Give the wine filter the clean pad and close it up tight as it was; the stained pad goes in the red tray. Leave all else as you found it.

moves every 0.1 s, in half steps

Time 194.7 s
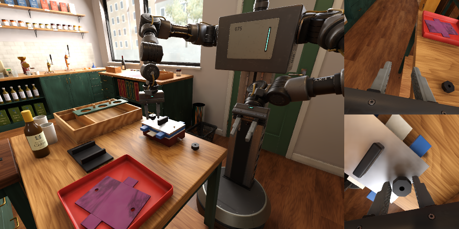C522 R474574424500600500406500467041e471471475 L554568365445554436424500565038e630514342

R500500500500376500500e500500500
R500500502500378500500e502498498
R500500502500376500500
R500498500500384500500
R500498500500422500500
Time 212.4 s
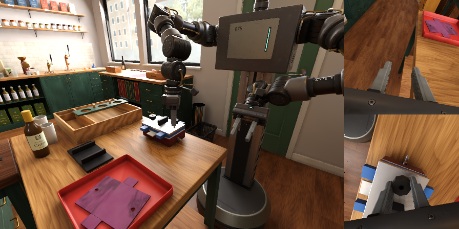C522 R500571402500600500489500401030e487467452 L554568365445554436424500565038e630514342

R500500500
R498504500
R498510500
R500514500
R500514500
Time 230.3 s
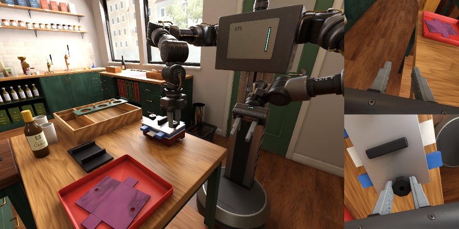C522 R500574402500600500578500563030e483481455 L554568365446554436424500565038e630514342

R502500500500624500500e500500498
R500500500500622500500e500492496
R500500500500624500500e498500498
R500500500500624500500e500498500
R500500500500616500500
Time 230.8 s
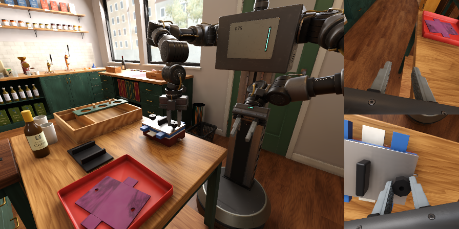C522 R500574402500600500594500465030e483480455 L554568365445554436424500565038e630514342

R500500500500576500500
R500500500500534500500
hold
hold
R500500500500500500510
R500500500500498500500
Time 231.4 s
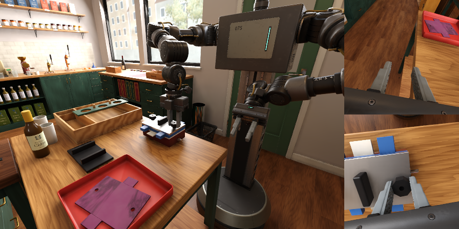C522 R500574402500600500583500444030e483482455 L554568365445554436424500565038e630514342

R500500500500488500500
R500500500500472500500
R500500500500438500500e504478494
R500500502500404500500
R502498500500382500500
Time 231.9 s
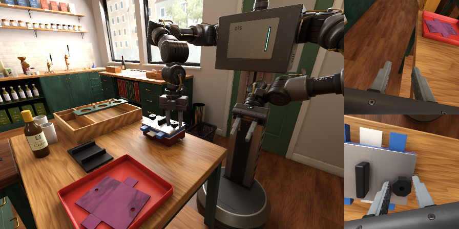C522 R500574402500600500595500469040e484479455 L554568365446554436424500565038e630514342

R502500500500378500500
R500500500500376502500e511470489
R498500502500378502500
R500498500500378500500
R502498500500378500500e513470489
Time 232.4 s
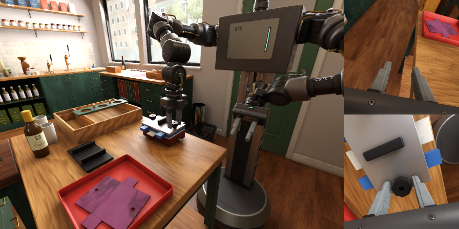C522 R500574402500600500568500573040e486472452 L554568365445554436424500565038e630515342

R500500500500378500500e511476491
R500500502500376500500e506486496
R500500500500376500500e500500500
R500498500500376500500
R500500500500376500500e500502500
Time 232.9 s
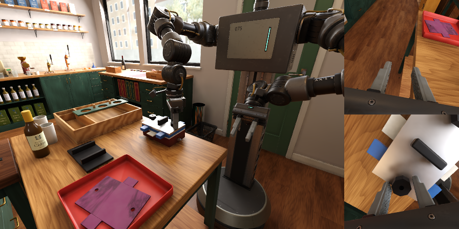C522 R500574402500600500472500596040e487469451 L554568365445554436424500565038e630514342

R500500500500376500500e496508502
R500500500500378500500e496508502
R498500500500378500500e500500500
R500500500500376500500e500502500
R500500500500376500500
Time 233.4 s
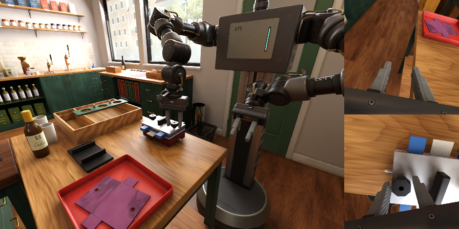C522 R500574402500600500403500525040e487470451 L554568365446554436424500565038e630515342

R502500500500376500500e498500502
R500500502500376500500e500500500
R500500502500378500500e498502502
R498498500500378500500e500500500
R500500500500376500500e500500500
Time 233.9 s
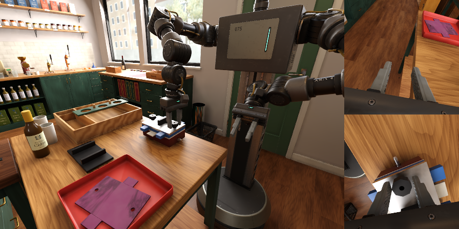C522 R500574402500600500429500429040e487469451 L554568365445554436424500565038e630515342

R500498500500376500500e500500500
R502500500500376500500
R500500500500384500500
R500500500500422500500
hold
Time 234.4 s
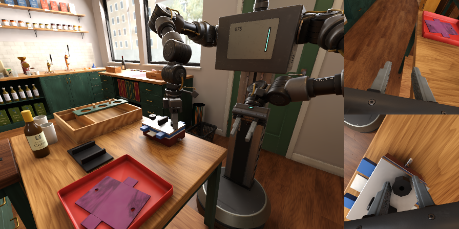C522 R500574402500600500516500401040e489467450 L554568365445554436424500565038e630515342

R502500502500494500500
hold
hold
R500500500500500500460
R500500500500502500500
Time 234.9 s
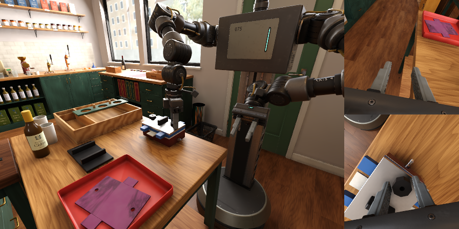C522 R500574402500600500519500402040e489467450 L554568365445554436424500565038e630515342

R500500500500512500500
R500498500500528500500
R500500500500562500500
R500500502500596500500
R500500502500618500500
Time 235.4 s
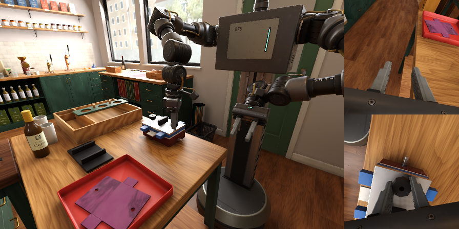C522 R500574402500600500471500404031e487469451 L554568365445554436424500565038e630515342

R500500502500624500500
R500500502500624500500
R500500502500624500500
R500500502500624500500
R500500502500624500500
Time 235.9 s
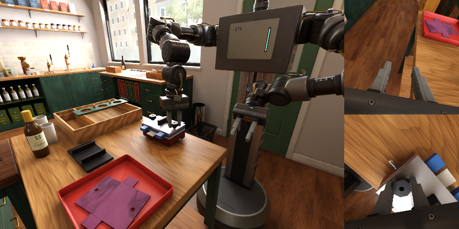C522 R500574402500600500403500477031e484477454 L554568365446554436424500565038e630515342

R500500502500624500500
R500500502500622500500e496514502
R500500502498622500500e496504504
R500500502498624500500e498496502 Le498498500
R502500502498624500500
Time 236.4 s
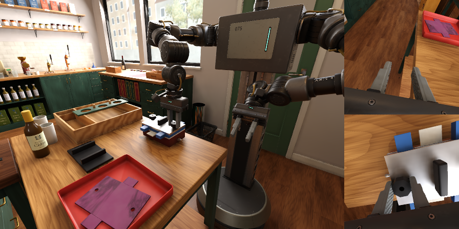C522 R500574402500600501430500572031e484480454 L554568365446554436424500565038e630514342

R502500502498624500500e498498504
R502500502498624500500
R502500502498622500500e498494502
R502500502500624500500e500498502
R502500502500622502500e502494496
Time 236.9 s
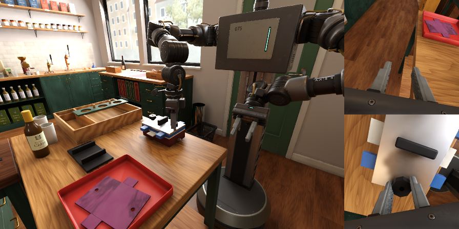C522 R500574402500600500526500596031e483481455 L554568365445554436424500565038e630514342

R502500502500624502500e502500500
R502500502500624502500e502498500
R502500500500624502500e502500498
R502500500500624502500e502498498 Le498498500
R502500500500622502500e502502498
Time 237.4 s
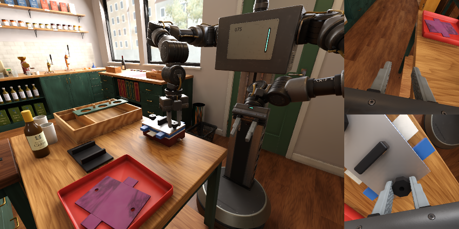C522 R500574402501600500593499536031e483481455 L554568365446554436424500565038e631515342

R500500500500624502500e502498498
R500500500500624502500
R500500500500616502500
R500500500500576502500
R500500500500534500500
